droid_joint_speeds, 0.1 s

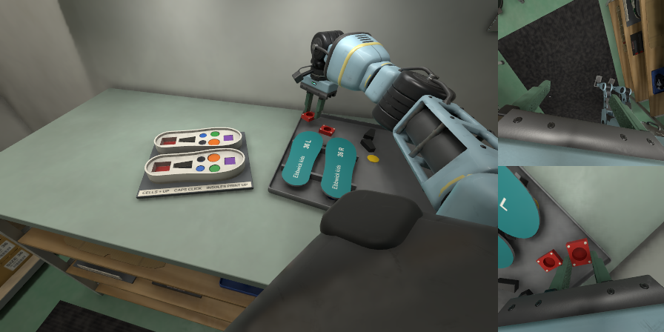R joints 111 59 -69 40 -103 96 -104, 538 -659 49, 0 0 -100, 99 -11 0, 35. L joints 38 121 14 99 125 -106 16, 359 480 320, 0 0 -100, 0 -100 0, 110. Torso joints 378. Base. Head -41 44. Camera 187 -55 424, 54 -48 -69, -66 -75 0

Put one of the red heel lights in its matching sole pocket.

[0.13, 0.13, -0.17, 0.64, 0.19, 0.15, 0.67, 0.72, 0.00, 0.00, 0.00, 0.00, 0.00, 0.00, 0.00, 0.00, -0.001, 0.000, 0.000, 0.00, 0.00, 0.00]
